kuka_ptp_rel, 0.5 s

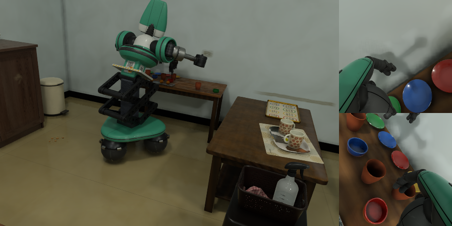R joints 99 41 -82 114 54 -59 34, 573 -5 603, 0 0 -100, 73 68 0, 79, tips 15 0 125, 23 93 125, 7 94 126, -10 40 66, -22 39 59. L joints 95 52 -69 100 43 -75 60, 698 238 629, 1 1 -100, -97 -22 -1, 96, tips 15 12 123, 24 -106 124, 7 -106 126, -10 -40 67, -22 -39 60. Torso joints 13. Base. Camera -1544 -1289 1183, 79 48 -38, 54 -84 8

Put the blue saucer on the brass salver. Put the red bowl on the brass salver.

R: PTP_REL {A1 -1.35, A2 -1.80, A3 -0.48, A4 -2.44, A5 -1.41, A6 1.12, A7 0.43}
L: PTP_REL {A1 -1.52, A2 -1.30, A3 -0.48, A4 -3.87, A5 -1.25, A6 3.18, A7 -1.01}
SET_base({forward 0.0, left 0.3, turn_left 0.03})
